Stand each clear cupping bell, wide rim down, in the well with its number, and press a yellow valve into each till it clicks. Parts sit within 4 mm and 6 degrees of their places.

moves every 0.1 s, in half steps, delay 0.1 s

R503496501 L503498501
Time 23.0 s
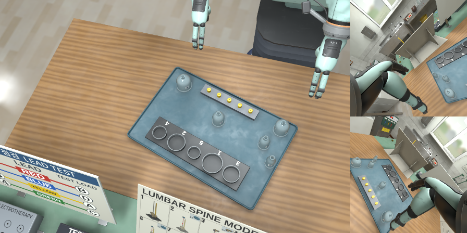C565 R497708410500600500473500404081t513490603i520589604m505590605e459677492 L565695361500600500527500596081t513510603i518411604m503410605e645661377

hold
Ri501500500
Rm501500500 L503496503
Ri502500500m502500500
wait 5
R503490503 L503490503e502488506
R504476505498500501500e501482502 L504474505498500501500e505460519
R505458507e501466504 L505456507e505438528
R505446507e503452503 L505446507e503434529
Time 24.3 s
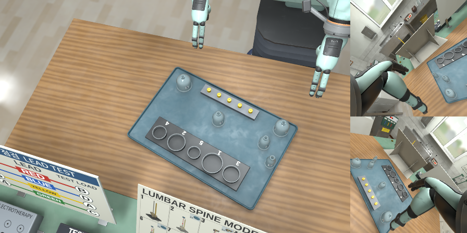C565 R497707410500600500473500404081t513490603i520589604m505590605e460675492 L565693361500600500527500596081t513510603i518411604m503410605e646656379

R504448505e505446502 L504448505e501442525
R503458501e506448504 L503458501e498452518
R501462497e507448506 L501464497e499458513
R501466497e507446506 L501466497e499460513
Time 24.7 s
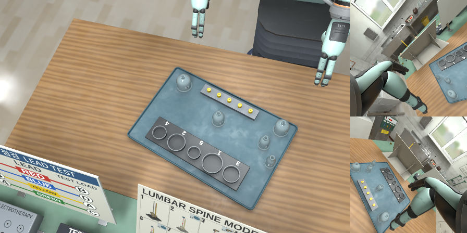C565 R497695411500600499473500404081t513490603i520589604m505590605e461664494 L565681362500600499527501596081t513510603i518411604m503410605e647642385

R502466499e509444507 L502466499e499458513
R503470501e509440507 L504472499e498460512
R503484501500500500500e509450505 L502486499e499474509
Re506478500 L502498499
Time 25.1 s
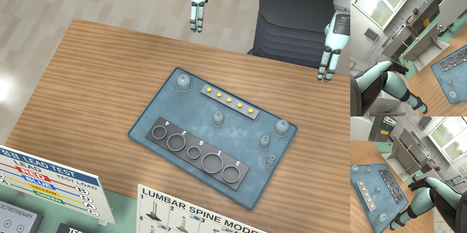C565 R497688410500600500473500404081t513490603i520589604m505590605e462652495 L565675361500600499527500596081t513510603i518411604m503410605e646633388

hold
hold
hold
R497516503t500501500i500497501m500499500 L504494505500500500500
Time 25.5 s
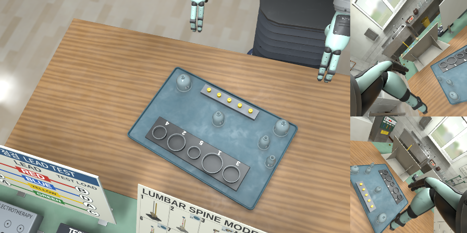C565 R497688410500600500473500404081t513490603i520589604m505590605e463649496 L564675360500600500527500596081t513510603i518411604m503410605e646632388

R490542502501498502500t500506501i500492501m500493500
R480568499t500509501i500493501m500488500
R475590497500496500500t500508501i500495500m500495500
R473598498t500506500i500496500m500495500
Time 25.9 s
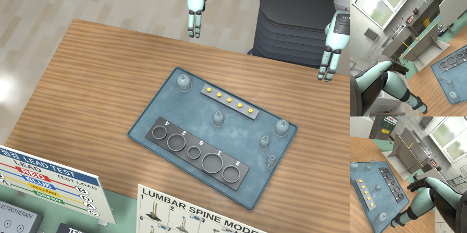C565 R494698410500600501474500403075t513495604i520582606m505583605e462653496 L565675361500600500527500596081t513510603i518411604m503410605e646631388

R471600497498496501500t500505501i500498500m500498500
R473600496498496501500t500516501i500492501m500491500
R471600497t500503500i500499500m500499500e515460456
R471600498498496501500t500510499i500495500m500495499
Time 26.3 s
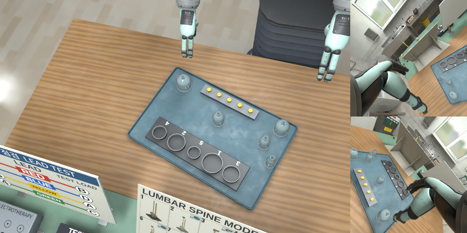C565 R488718408500600500477500403064t513502605i520578606m505579605e462652494 L564675361500600500527500596081t513510603i518411604m503410605e646632388

R473600498498494501500t500492499i500503499m500503500
R473592498500496500500
R478584498500496500500e501522437
R485562500i500501500m500501500e502520450
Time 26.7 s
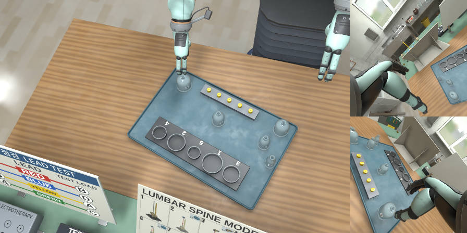C565 R481743407500600501480501402060t513504605i520577605m505577605e464649480 L565675361500600500527500596081t513510603i518411604m503410605e646632388

R494540500t500499500e500516468
R498518501e501510480
R501506502e503502486
hold
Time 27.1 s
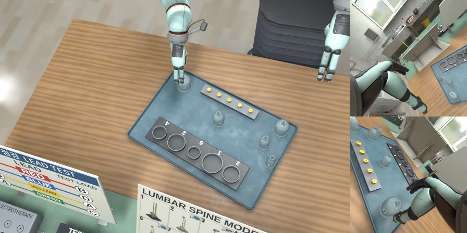C565 R478754407500600500481500402064t513501605i520578605m505578605e464652472 L565675361500600500527500596081t513510603i518411604m503410605e646631388

R503496501500500500500 L503498501
hold
hold
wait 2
R503494501
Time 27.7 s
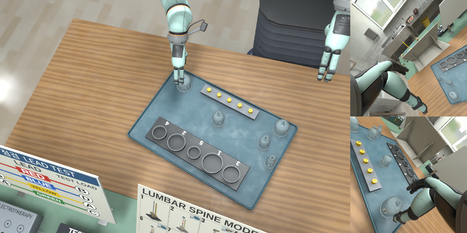C565 R478754407500600500481500402064t513501605i520578605m505578605e465652472 L565675361500600500527500596081t513510603i518411604m503410605e646632388

R505492502
hold
hold
hold
R498494501499502498500
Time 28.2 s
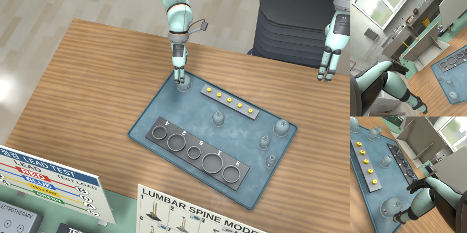C565 R478754407500600500481500402064t513501605i520578605m505578605e465652472 L565675361500600500527500596081t513510603i518411604m503410605e646632388

R486484503497510497500
R466472507492522497500
R450462509488532492500
R443454514485544484500e490502566
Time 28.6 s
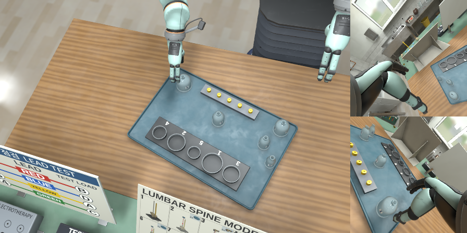C565 R474751407502600497473498404064t513501605i520578605m505578605e464652477 L565675361500600500527500596081t513510603i518411604m503410605e646632388

R443456518482554477500e489516575
R454464520479558468500e486540585
R474480517478554459500e484564586
R491498510482538466500e487594576
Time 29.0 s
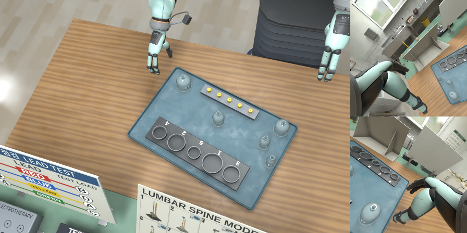C565 R463743410516597481438495422064t513501605i520578605m505578605e460656495 L565675361500600500527500596081t513510603i518411604m503410605e646631388

R508516503495506493500e490620558
R519528503511476522500e498634539 Le496500500
R532534498520458533500e506636515
R545532493521450532500e513628495
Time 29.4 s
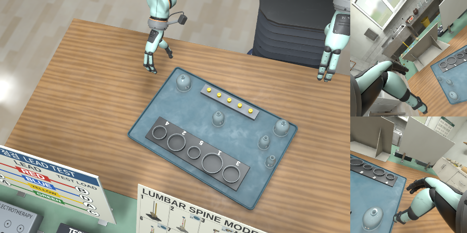C565 R463746411521595476431497427064t513501605i520578605m505578605e459681508 L564675361500600500527500596081t513510603i518411604m503410605e646632388

R553526488520446529500e518614480
R555518482518448523500e518592469
R551510482513456516500e517570466
R538504487507468512500e514550475
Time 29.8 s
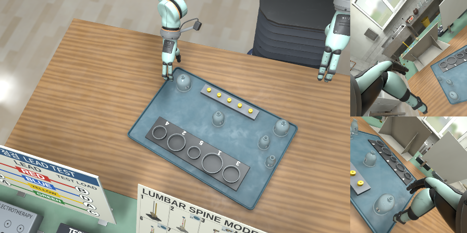C565 R473753409506600496466498406064t513501605i520578605m505578605e462706505 L565675361500600500527500596081t513510603i518411604m503410605e646631388

R523500493503480507500e507528486
Re502510495
hold
R501498504
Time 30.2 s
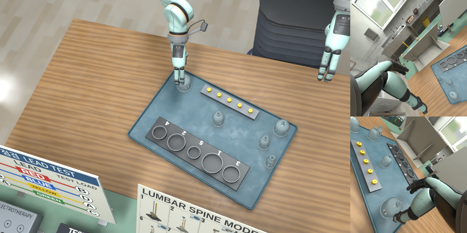C565 R478754407500600500482500402064t513501605i520578605m505578605e464713501 L565675361500600500527500596081t513510603i518411604m503410605e646632388

hold
hold
hold
R503514501
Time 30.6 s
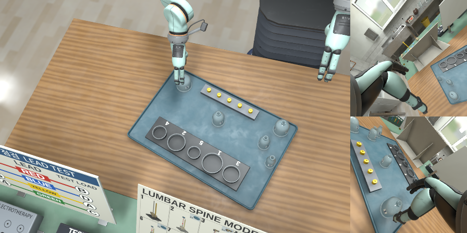C565 R478755407500600500482500402064t513501605i520578605m505578605e464713502 L565675361500600500527500596081t513510603i518411604m503410605e646632388

R501534502
R501548502
R503554501t500502500i500497500m500497500
R503544501t500504500i500495500m500495500
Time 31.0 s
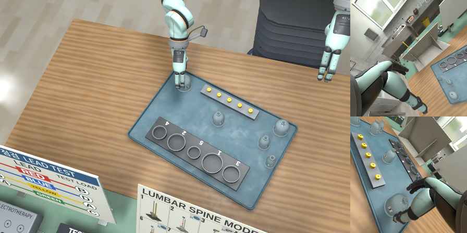C565 R478762407500600500482500402064t513501605i520578605m505578605e467717502 L565675361500600500527500596081t513510603i518411604m503410605e646632388

R503530501t500504500i500495500m500495500
R503514501t500504500i500495500m500495500
R503504501t500504500i500495500m500495500
Rt500504500i500495500m500495500
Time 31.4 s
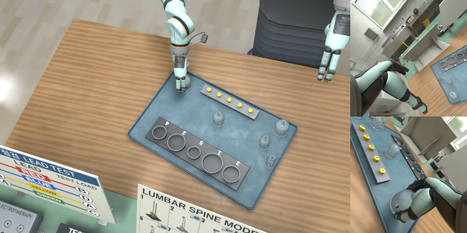C565 R478770407500600500482500402053t513505605i520571605m505571605e469722503 L565675361500600500527500596081t513510603i518411604m503410605e646632388

Rt500504500i500495500m500495500
Rt500499500i500495500m500498500
Rt500503500i500499500
Rt500510500i500498500m500497499
Rt501516499i500496500m500494499
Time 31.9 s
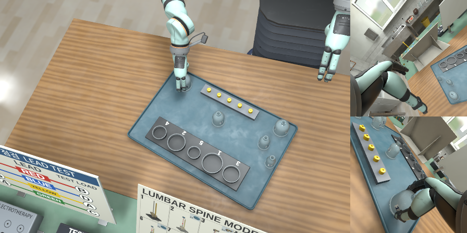C565 R478770407500600500482500402049t513506605i520567605m505568606e469722503 L565675361500600500527500596081t513510603i518411604m503410605e646632388

R503494501i499494500
R505480496t501514498i499492499m500492498
R507464484
R515462456
